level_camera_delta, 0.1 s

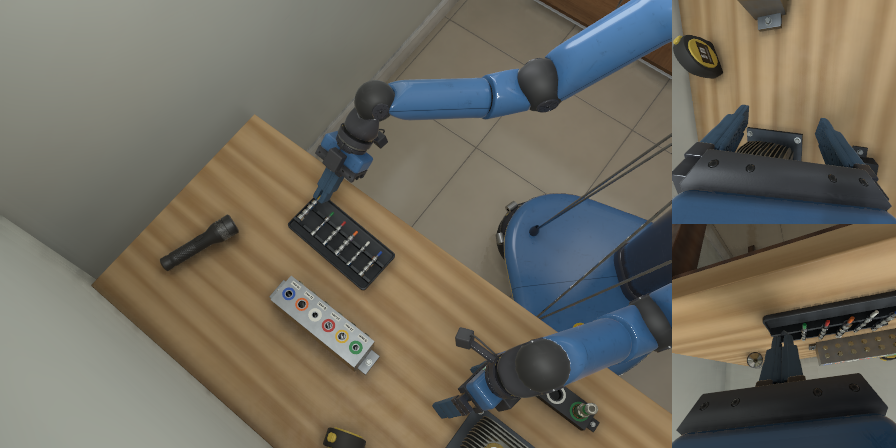R -72 1157 499, -46 73 -50, 73 0 -68, 4. L 171 1127 112, -39 92 -6, 71 34 61, 94. Camera 1207, -4 94 35, 100 4 0

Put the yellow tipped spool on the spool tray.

R500503500500500500496 L500500500
